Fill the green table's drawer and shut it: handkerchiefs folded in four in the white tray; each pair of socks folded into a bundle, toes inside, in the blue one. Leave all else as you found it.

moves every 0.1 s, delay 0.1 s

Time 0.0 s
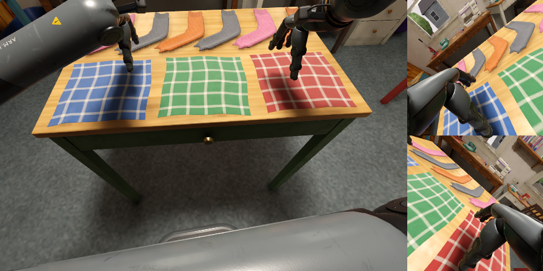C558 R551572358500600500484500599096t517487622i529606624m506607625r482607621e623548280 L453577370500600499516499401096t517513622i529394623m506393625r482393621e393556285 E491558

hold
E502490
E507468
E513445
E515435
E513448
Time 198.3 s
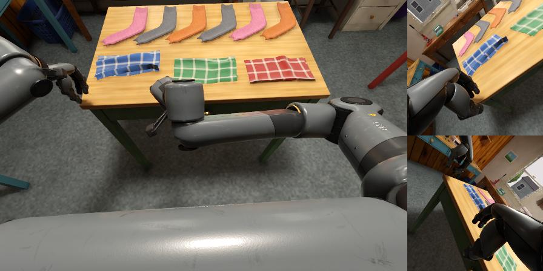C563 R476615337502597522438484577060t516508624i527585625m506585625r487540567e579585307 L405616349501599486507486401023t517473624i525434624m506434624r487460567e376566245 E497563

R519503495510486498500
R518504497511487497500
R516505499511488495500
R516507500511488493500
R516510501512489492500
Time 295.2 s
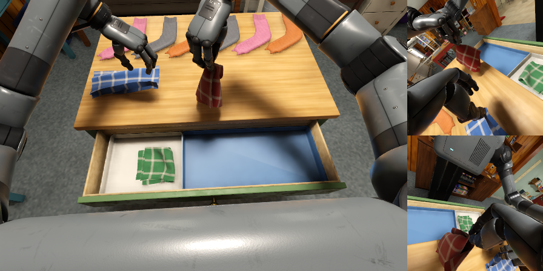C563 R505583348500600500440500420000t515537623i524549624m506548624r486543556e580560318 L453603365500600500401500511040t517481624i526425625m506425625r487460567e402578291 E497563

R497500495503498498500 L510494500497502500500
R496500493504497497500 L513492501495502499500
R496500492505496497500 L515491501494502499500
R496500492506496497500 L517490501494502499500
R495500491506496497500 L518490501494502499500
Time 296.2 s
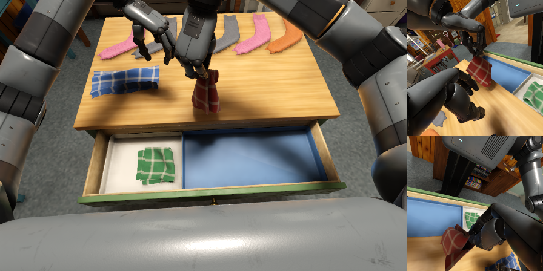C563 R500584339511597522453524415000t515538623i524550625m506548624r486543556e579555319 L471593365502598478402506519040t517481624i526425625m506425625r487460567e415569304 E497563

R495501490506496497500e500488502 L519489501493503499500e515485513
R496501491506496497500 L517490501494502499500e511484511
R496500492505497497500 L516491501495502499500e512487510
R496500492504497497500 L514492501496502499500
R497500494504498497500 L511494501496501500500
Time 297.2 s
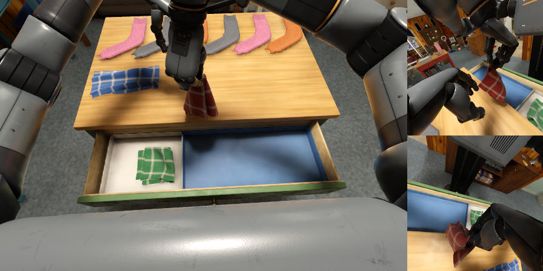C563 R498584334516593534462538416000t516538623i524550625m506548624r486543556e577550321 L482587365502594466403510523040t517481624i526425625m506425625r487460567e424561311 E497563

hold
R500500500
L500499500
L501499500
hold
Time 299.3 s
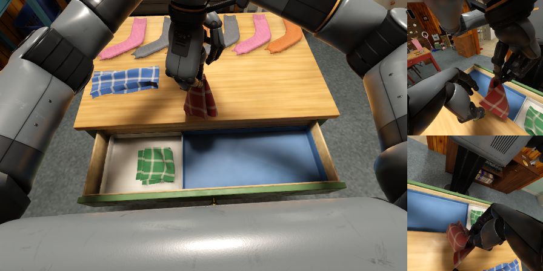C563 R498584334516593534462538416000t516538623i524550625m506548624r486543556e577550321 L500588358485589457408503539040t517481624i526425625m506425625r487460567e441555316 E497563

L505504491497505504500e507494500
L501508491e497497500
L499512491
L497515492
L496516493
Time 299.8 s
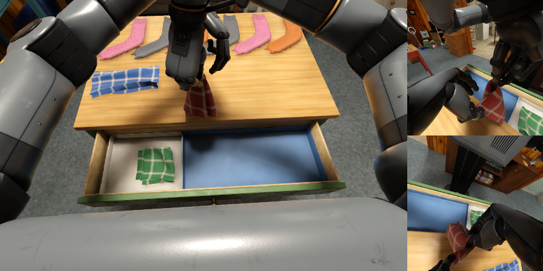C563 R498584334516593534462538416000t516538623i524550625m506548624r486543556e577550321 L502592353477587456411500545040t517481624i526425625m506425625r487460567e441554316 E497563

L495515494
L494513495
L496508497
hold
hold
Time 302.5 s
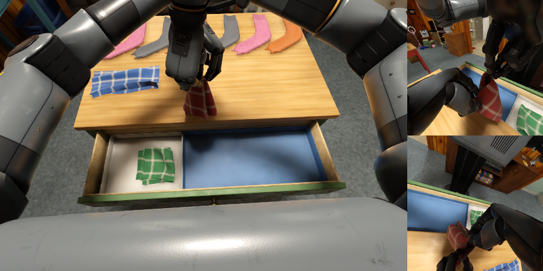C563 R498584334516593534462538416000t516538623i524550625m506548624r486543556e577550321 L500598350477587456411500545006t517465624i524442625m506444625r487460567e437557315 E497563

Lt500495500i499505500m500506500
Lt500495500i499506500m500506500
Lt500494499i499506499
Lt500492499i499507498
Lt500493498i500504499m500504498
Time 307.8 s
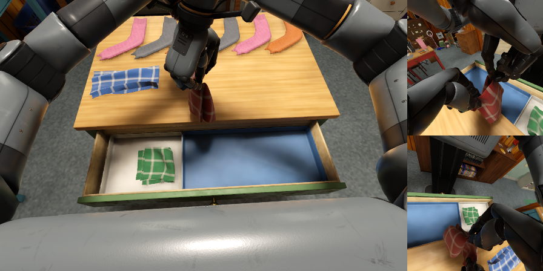C563 R497586333517596524434529431000t516538623i524550625m506548624r486543556e583554318 L499594352492593465405503530000t516462625i524449625m506452625r486457556e423559311 E497563

R500503499498515504500 L498496500506492496500
R500502499499515504500 L498496499506493496500e480500491
R500501498499514505500 L498496498506493497500
R500502497500514506500 L498497497507493499500
R501502497500514507500 L498497497507492500500
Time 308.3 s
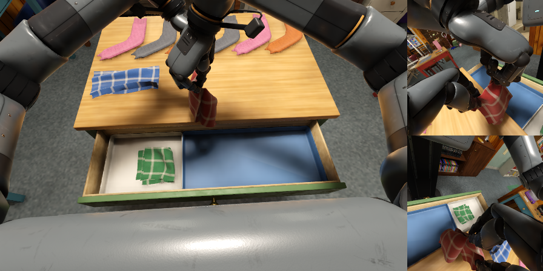C563 R497587332515597517417522449000t516538623i524550625m506548624r486543556e588557315 L499593352501597475402506519000t516462625i524449625m506452625r486457556e414560308 E497563

R501502497500514507500 L498497496507493501500
R501502497500513507500 L499497496507493501500
R501502497501512506500 L499498495506493501500
R501502497500512505500 L498499495506494501500
R501501497500512505500 L498499495506494502500
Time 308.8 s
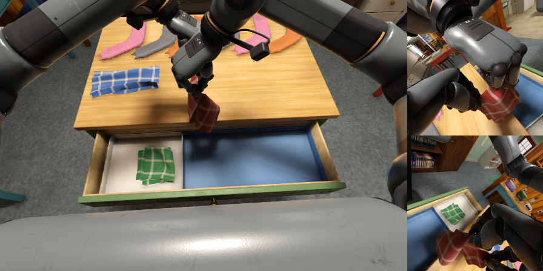C563 R497589331507599514405511471000t516538623i524550625m506547624r486543556e596559310 L498591351502599488400503506000t516462625i524448625m506452625r486457556e406559303 E497563

R501501497500511505500 L499499495505494501500
R500502497501509505500 L499499495505495501500
R500501497501508504500 L499499495505496501500
R500500498500507504500 L500499496504497500500
R501500499 L500500497502498500500
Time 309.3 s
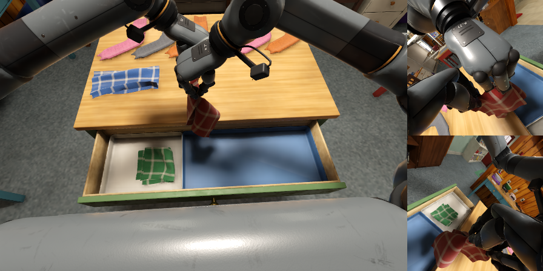C563 R497589329500599514400501491000t516538623i524550625m506547624r486543556e603561304 L497591348500600499400500495000t516462625i524448625m506452625r486457556e401558299 E497563

hold
R500500500500500500500
hold
hold
hold
hold
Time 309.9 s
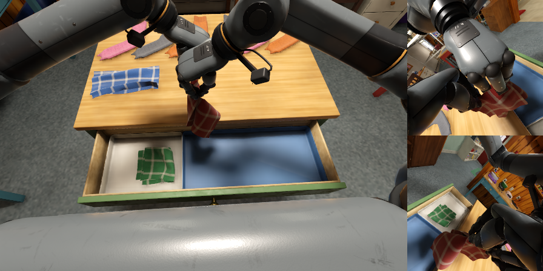C563 R497589329499599514400500494000t516538623i524550625m506547624r486543556e603561304 L497591348500600500400500494000t516462625i524448625m506452625r486457556e400558299 E497563

hold
hold
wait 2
R500496501t502516494i499491497m500496497r500500501 L499495502
R499491503t501503498i500504500m500508500r500499504 L499491504
R499487505t501488500i501516501m500517500r500497507 L499488505
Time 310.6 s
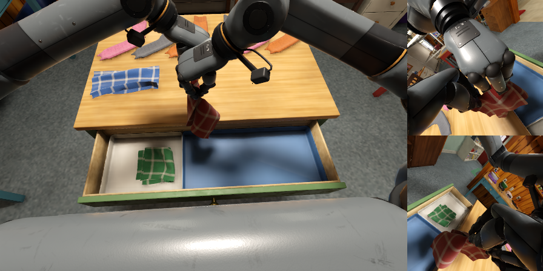C563 R497588329499599514400500494000t516538623i524550625m506548624r486543557e603560304 L497589348500600500400500494000t516462625i524448625m506452625r486457556e401557299 E497563

R499486506t500483501i502517500m500520501r500499506 L498486505
R498484507t500482501i502519500m500520501r500500506 L498484506
R498483507t500490500m500512501r500500504 L499482507
R498483506t500497500 L499483507
R499483506m500501500 L498483507
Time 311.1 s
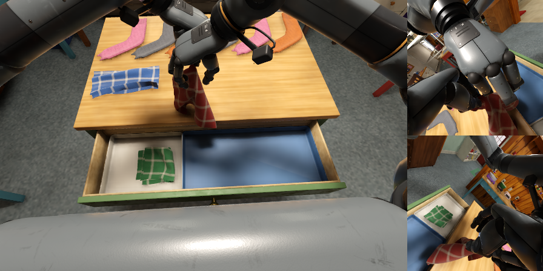C563 R496580333499599514400500494035t517520624i526572625m506573625r487541566e600557307 L496581352500600500400500494000t516462625i524448625m506452625r486457556e402554301 E497563

R499483506 L498483507e503490504
R498484506 L499484506e503489504
R499487505 L499487505
R499490504 L499490503
R499494503 L499494502
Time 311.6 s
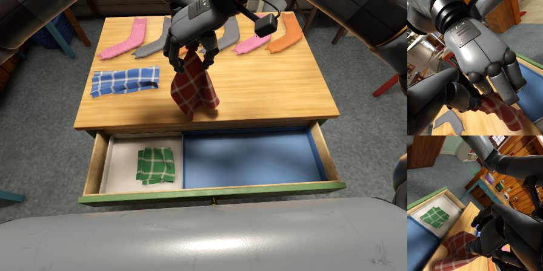C563 R495572336499599514400500494036t517521624i526573625m506573625r487540566e598553310 L495573355500600500400500494000t516462625i524448625m506452625r486457556e404549303 E497563

R500498501
hold
hold
hold
R505498497500503500500 L498498501500496500500
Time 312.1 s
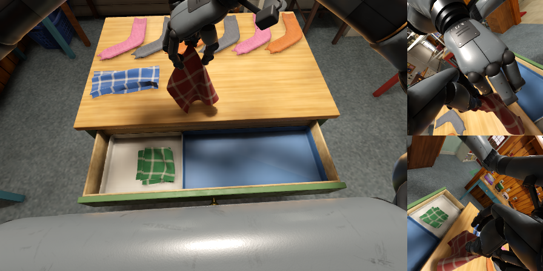C563 R495571336499599514400500494036t517521624i526573625m506573625r487540566e598553310 L495572355500600500400500494000t516462625i524448625m506452625r486457556e404549303 E497563

R511496494500506501500 L496496503500493500500
R514495492500507501500 L495494503500491500500
R516494492500508501500 L495493503500489500500
R517495493500509501500 L494493504500488500500
R518495493500510501500 L493494505500488500500
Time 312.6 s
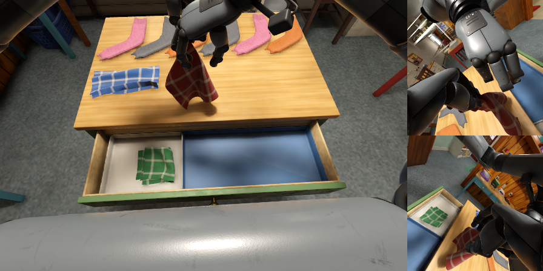C563 R501569334499599514400499504036t517521624i526573625m506573625r487540566e604551305 L493570357500600500402500481000t516462624i524448625m506452625r486457556e402548302 E497563

R518496493500510501500 L492493505500487500500
R519496494500511501500 L493493504500486500500
R519497496499511501500 L493493504501485500500
R519498499498511502500 L493493504501485500500
R519499501497512503500 L492493504500485500500
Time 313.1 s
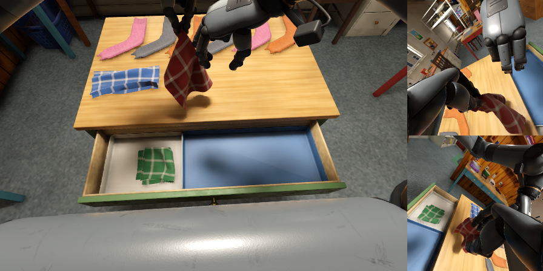C563 R512567331499599514403496525036t517521624i526573625m506573625r487540566e616547293 L489566360500600500411500455000t516462624i524448625m506452625r486457556e398545298 E497563

R520501503496512503500 L492494504500484500500
R520502504495511503500 L493495503500483500500
R520503504494511504500 L493496502500483500500
R519504504494512504500e512481473 L493497501501483501500
R519505505495512504500e511472470 L494497501502483503500
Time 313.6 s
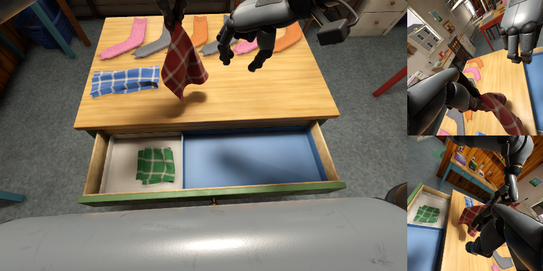C563 R521568332495600506410493544036t517521624i526573625m506573625r487540566e622544282 L485564361500600500426500432000t516461624i524448625m506452625r486457556e396543296 E497563

R519505505495512504500e508470470 L495498499502484505500
R519507506494512504500e505475474 L495498499502485507500
R519508508494512504500e502478478 L495499500503485509500
R518510509495511504500e501481481 L496499500503486509500
R517511509495511504500e499483485 L496499499503486508500
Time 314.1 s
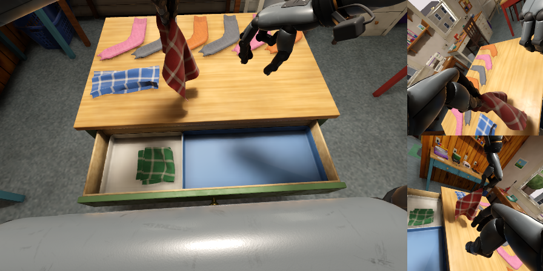C563 R532571335487599497425492566036t517521624i526573625m506573625r487540566e626528266 L481562361488599503452497412000t517461624i524448625m506452625r486457556e398538298 E497563

R515511508495510503500e498484489 L496499499503486507500
R512508507496508503500e498488492 L497500500502489506500
R508506506497506502500e499492496 L498500501501492505500
R506506505498505501500e499494498 L499499500501494504500
R506506505498505501500e499494498 L499499500501495503500
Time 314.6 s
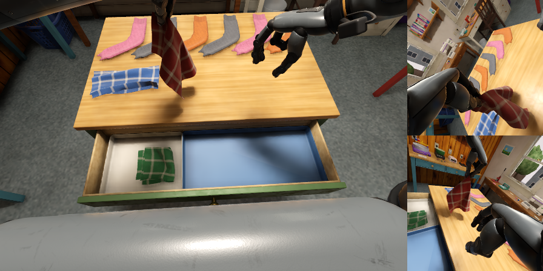C563 R538576339481598492436494576036t517521624i526573625m506573625r487540566e625523263 L480562361477597503470496405000t517461624i524448625m506452625r486457556e401536301 E497563

R506505504498504502500e499495497 L499500499501495503500
R505505505498504502500e499495499 L498500500501495503500
R505506504498504501500e498495500 L499500500501495503500
R504506504499503501500e497495501 L499500500501496502500
R504505504499503501500e497495501 L499500500501496502500
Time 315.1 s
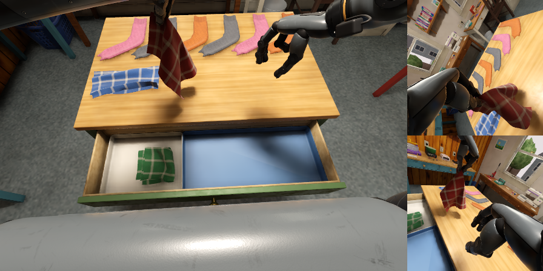C563 R541579342477597490443495582036t517521624i526573625m506573625r487540566e624520262 L479562361471596502481496402000t517461624i524448625m506452625r486457556e404534303 E497563

R505505504498504501500e498495501 L499499499501495503500
R507508507497506501500e497493503 L499499499501493504500
R509512510496507502500e496492505 L498500500501491505500e509493506
R509513512497508503500e496493507 L498500501502490505500e511487504
R509513512497508502500e497495507 L498500501502490505500e510483503
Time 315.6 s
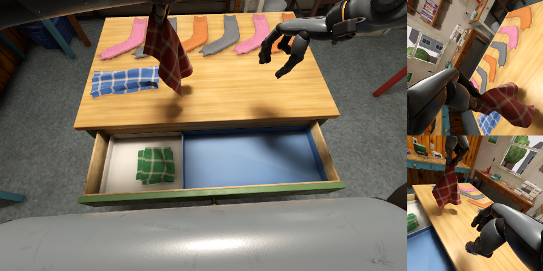C563 R544583346473595487451498587036t517521624i526573625m506573625r487540566e622516264 L478562361464593500494498400000t517461624i524448625m506452625r486457556e408531306 E497563

R507512511497507502500 L499500500502491505500e510484503
R506511510497506502500 L499500499501493504500
R504507506 L499500499501496503500e504493501
hold
hold
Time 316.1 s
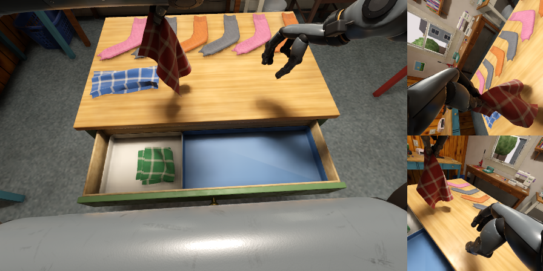C563 R547588350469594486460500592036t517521624i526573625m506573625r487540566e621515267 L477562361457590498506501400000t517461624i524448625m506452625r486457556e412525306 E497563

R499499500
hold
hold
hold
hold
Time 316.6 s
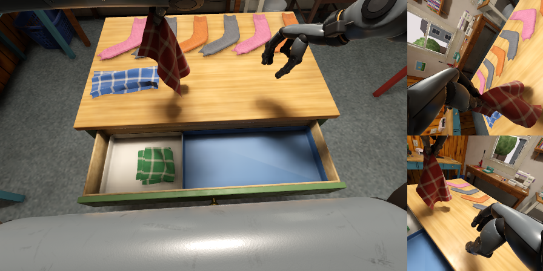C563 R547588350469594486460500592036t517521624i526573625m506573625r487540566e621515268 L477562361457590498506501400000t517461624i524448625m506452625r486457556e412525306 E497563

hold
hold
hold
hold
hold
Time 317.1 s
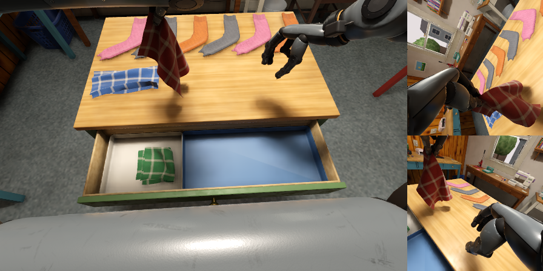C563 R547588350469594486460500592036t517521624i526573625m506573625r487540566e621515268 L477562361457590498506501400000t517461624i524448625m506452625r486457556e412525306 E497563

hold
hold
hold
hold
hold
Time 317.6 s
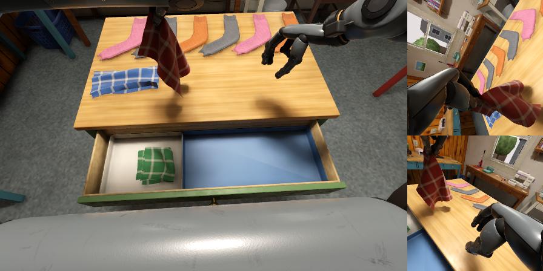C563 R547588350469594486460500592036t517521624i526573625m506573625r487540566e621515268 L477562361457590498506501400000t517461624i524448625m506452625r486457556e412525307 E497563

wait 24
R499499500
R496498502501500501500
R492497504501499502500
R488497505501498503500
R484496507502497504500e498502511
R479495508503496505500e497504514
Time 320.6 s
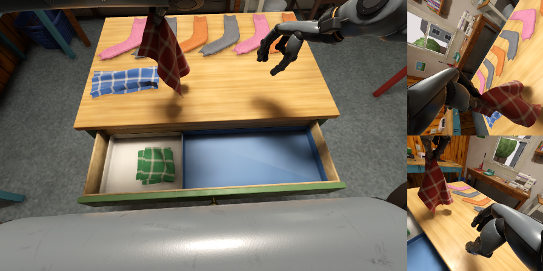C563 R543587352466593487458497591036t517521624i526573625m506573625r487540566e620514270 L477562361457590498506501400000t517461624i524448625m506452625r486457556e412525307 E497563

R475495509503496506500e496504516
R471495511504497507500e495505519
R468496511504497508500
R465497511503497509500
R462498511502498511500
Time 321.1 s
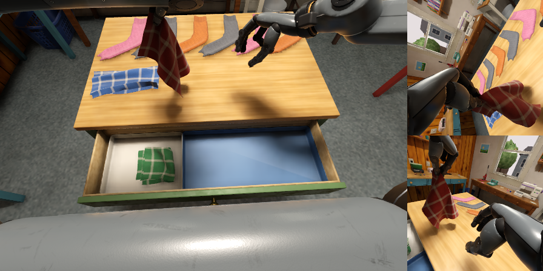C563 R526584358455589489452486587036t517521624i526573625m506573625r487540566e617517282 L477562361457590498506501400000t517461624i524448625m506452625r486457556e412526307 E497563

R461499511502500512500
R463501511501502513500
R465502511500503513500
R468503511498504513500
R472504511497506513500
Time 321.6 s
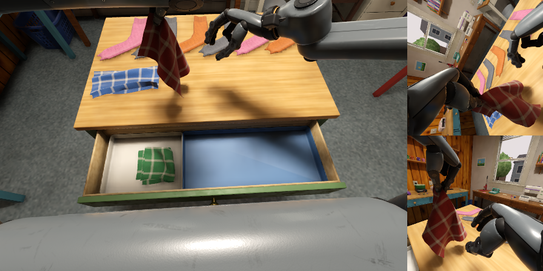C563 R508584364438578491457477587036t517521624i526573625m506573625r487540566e614528292 L477562361457590498506501400000t517461624i524448625m506452625r486457556e412526307 E497563

R477507511495508513500
R483509511494509513500
R489510511493509511500e498543501 Le500501500
R494512509491509510500e499541497
R497517506489509509500e499541494
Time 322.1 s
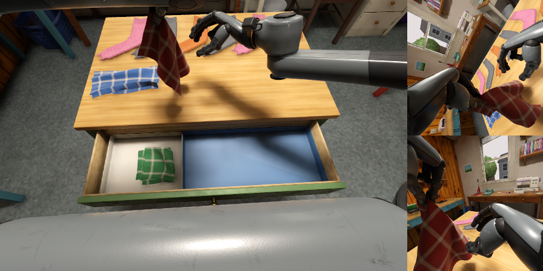C563 R497587370422562493475479594036t517521624i526573625m506573625r487540566e612547298 L477562361457590498506501400000t517461624i524448625m506452625r486457556e412525306 E497563

R501516506490509508500e498539492
R504514506492508506500e498535490
R505513505492507505500e498530490
R505512503493505505500e498524491 L500500500
R505510502494504504500e498519492
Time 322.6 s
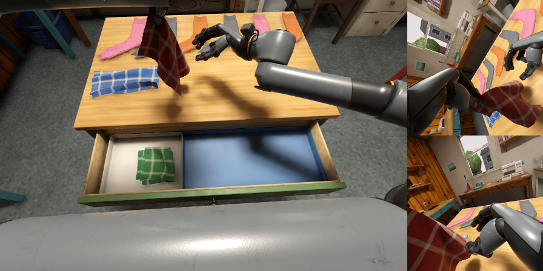C563 R498595373413549494491496599036t517521624i526573625m506573625r487540566e611568293 L477562361457590498506501400000t517461624i524448625m506452625r486457556e412526307 E497563

R504508501496503502500e499514493
R502504500498502501500
R501502500
R500500500
hold
hold
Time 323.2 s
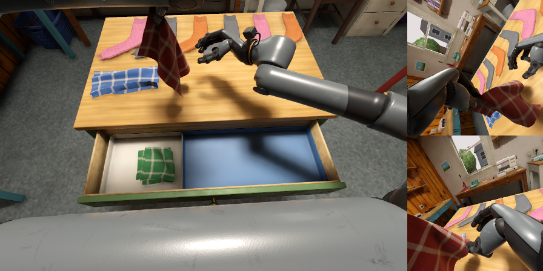C563 R499598373412547495494499600036t517521624i526573625m506573625r487540566e610572291 L477562361457590498506501400000t517461624i524448625m506452625r486457556e412526307 E497563

R498501499499500500500
R496502499t500494500i501505500m500506500
R494502500t500488500i501511500m500511500
R493503500m500511500
R493504499
R493504499
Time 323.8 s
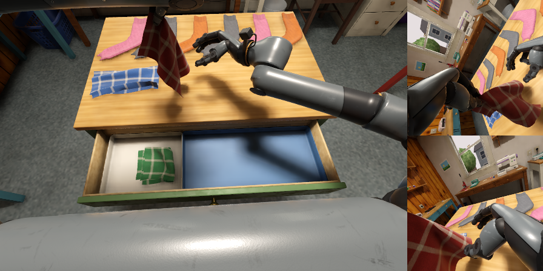C563 R497599373412547494494500600054t517511624i527582625m506583625r487540566e609574292 L477562361457590498506501400000t517461624i524448625m506452625r486457556e412526307 E497563

R493504500
R493503500500500501500i500501500
R494503499
R495502499
hold
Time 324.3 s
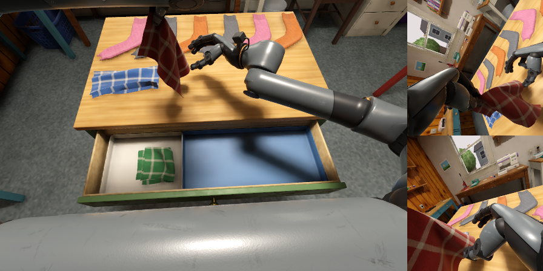C563 R493601373412546494494500600060t517509624i527585625m506585625r487540566e606578292 L477562361457590498506501400000t517461624i524448625m506452625r486457556e412526307 E497563

hold
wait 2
R497502500
R494504499
R492505499
R491505500
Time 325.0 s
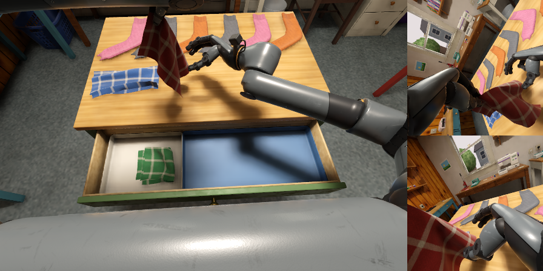C563 R491602373412546494494500600060t517509624i527585625m506585625r487540566e604579293 L477562361457590498506501400000t517461624i524448625m506452625r486457556e412526307 E497563

R490506500
R490506499
R491505499
R493503499
R496502500
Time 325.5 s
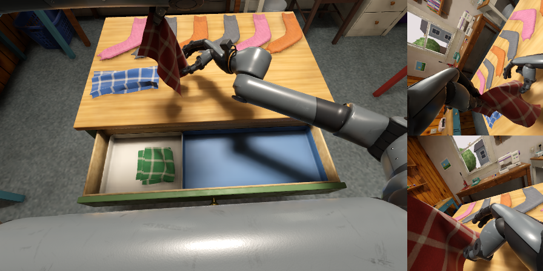C563 R486604373412546494494500600060t517509624i527585625m506585625r487540566e600584293 L477562361457590498506501400000t517461624i524448625m506452625r486457556e412526307 E497563

hold
hold
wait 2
Rt500504500i500496500m500495500
hold
Rt500504500m500495500
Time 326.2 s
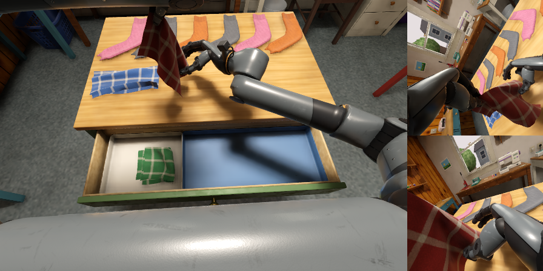C563 R485605373412546494494500600054t517511624i527582625m506582625r487540566e599585293 L477562361457590498506501400000t517461624i524448625m506452625r486457556e412526307 E497563

Rt500504500i500495500m500495500
Rt500504500m500495500
Rt500504500i500495500m500495500
Rt500504500i499494500m500495500
Rt500504500i499494500m500495500
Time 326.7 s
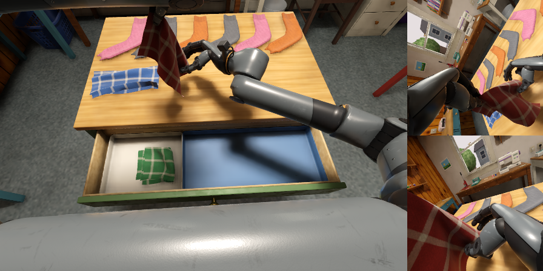C563 R485605373412546494494500600042t517516624i526576625m506574625r487540566e599585293 L477562361457590498506501400000t517461624i524448625m506452625r486457556e412526307 E497563

Rt500504500i499494500m500495500
Rt500505500i499494500m500495500
Rt500505500i499493500m500495500
Rt500505500i499493500m500495500
Rt500505500i499493500m500495500
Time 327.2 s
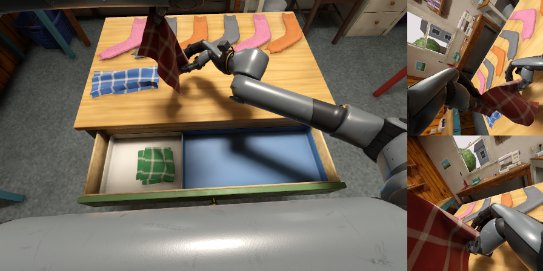C563 R485605373412546494494500600028t517522624i525566625m506567625r487540566e599585293 L477562361457590498506501400000t517461624i524448625m506452625r486457556e412526307 E497563

Rt500505500i499493500m500495500
Rt500505500i499493500m500495500
Rt500506500i499493500m500495500
Rt500506500i499493499m500495500
Rt500506500i499492499m500495500
